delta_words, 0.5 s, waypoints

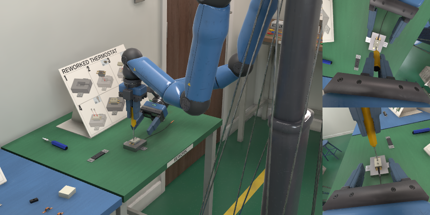R -71 854 1721, -50 42 -76, -84 0 55, 66. L -101 777 1681, 0 100 0, 88 0 -47, 16. Base. Camera 916, 0 41 91, 100 -1 0

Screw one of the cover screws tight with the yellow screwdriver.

R tipaway 0 L down 2 ccw 55 close 16 B500500500
